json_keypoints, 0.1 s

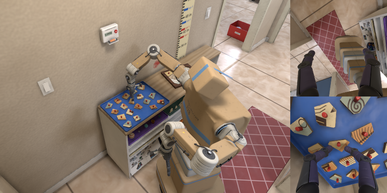R 383 -513 52, 0 0 -100, 2 100 0, 31, tips 0 -24 146, 0 23 147. L 372 165 182, 1 0 -100, 0 -100 0, 126, tips 0 75 146, 0 -74 147. Base. Camera 664 690 1286, -22 -68 -70, -95 30 1
{"right": {"points": [383.7, -513.3, 172.1, 382.9, -538.5, 52.1, 384.1, -488.0, 52.1], "thumb": [0.0, -24.0, 145.8], "index": [0.0, 23.2, 146.7]}, "left": {"points": [370.9, 165.2, 301.7, 371.5, 91.9, 181.9, 371.9, 238.0, 181.6], "thumb": [0.0, 74.5, 146.0], "index": [0.0, -74.0, 146.6]}, "base": [0.0, 0.0, 0.000]}

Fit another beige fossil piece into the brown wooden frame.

{"right": {"points": [382.5, -512.4, 167.1, 381.7, -534.6, 47.1, 382.8, -490.2, 47.1], "thumb": [0.0, -20.0, 145.8], "index": [0.0, 18.1, 146.7]}, "left": {"points": [370.8, 165.3, 301.7, 371.4, 91.9, 181.9, 371.7, 238.0, 181.5]}, "base": [0.1, 0.1, 0.000]}
